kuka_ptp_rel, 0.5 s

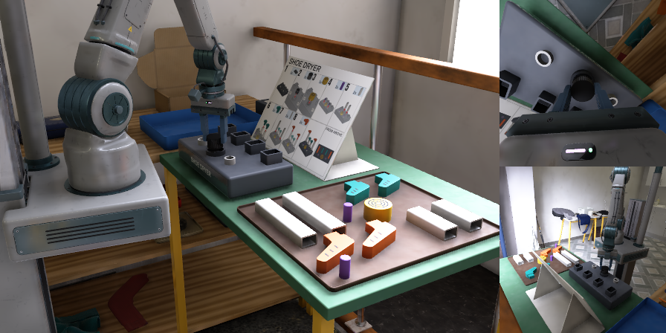R joints -36 26 6 126 -3 25 -7, 366 275 111, 3 5 -100, -77 64 1, 43. Torso joints 548. Base. Camera 37 -1063 560, 28 89 -36, 95 -31 -2

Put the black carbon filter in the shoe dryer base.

PTP_REL {A1 -0.87, A2 1.02, A3 -0.66, A4 -0.10, A5 -0.56, A6 -0.55, A7 0.75}
GRIP(35.9)
